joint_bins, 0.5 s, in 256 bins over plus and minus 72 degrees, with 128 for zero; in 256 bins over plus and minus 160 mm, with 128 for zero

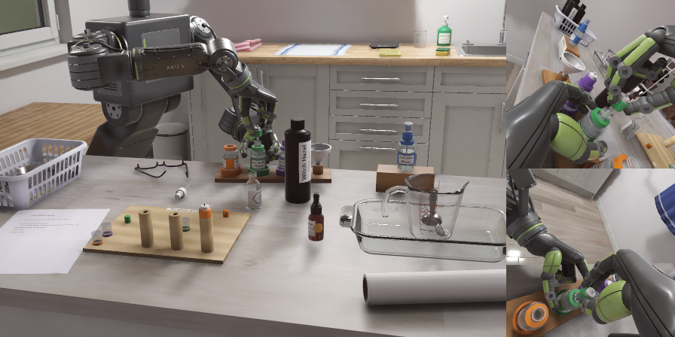R joints 91 44 -88 87 111 -61 -34, 527 -134 127, 0 1 -100, 29 96 1, 14, tips 14 32 124, 23 59 125, 6 62 125, -10 43 56, -22 42 51. L joints 38 13 -68 99 -24 -48 146, 526 -131 62, 41 -88 -25, -91 -42 0, 51, tips 15 -14 125, 24 -79 126, 6 -80 125, -10 -40 66, -21 -39 59. Torso joints 422. Base. Camera 1337 -1301 512, -55 77 -32, 82 57 -3

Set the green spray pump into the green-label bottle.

127 128 128 128 127 129 128 0 128 128 128 128 128 128 128 128 128 128 128 128 128 128 128 128 128 128 128 128 128 128 135 128 128 128 128 128 128 128 128 128 128 128 128 128 128 128 128 128 128 128
